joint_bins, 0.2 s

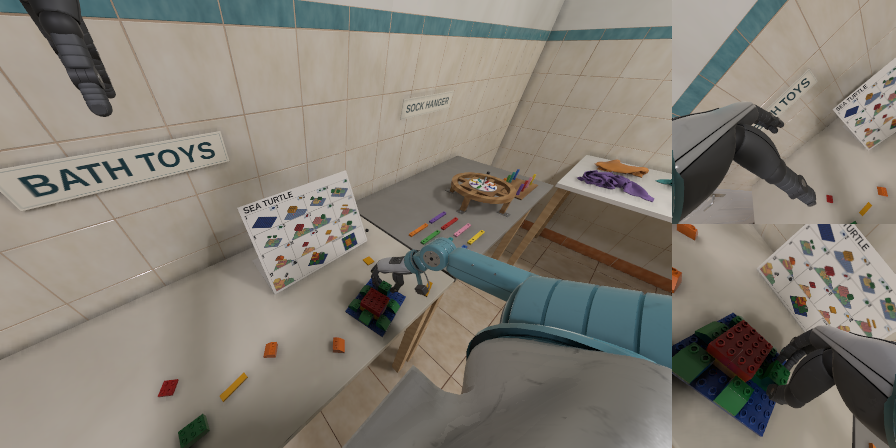R joints -27 53 16 106 63 -44 -16, 350 -452 45, 0 0 -100, 97 25 0, 33, tips 15 23 123, 24 71 125, 6 71 124. L joints 122 -5 -57 62 64 -114 59, 472 -32 598, 0 0 -100, -100 0 0, 96, tips 15 12 123, 21 -106 124, 4 -106 125. Torso joints 386. Base. Camera 110 -55 635, 61 -50 -62, -63 -77 0

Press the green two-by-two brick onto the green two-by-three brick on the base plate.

128 128 129 129 128 127 129 96 128 127 128 128 128 128 128 128 128 128 128 128 128 128 128 128 255 128 128 128 128 128 128 128 128 128 128 128 128 128
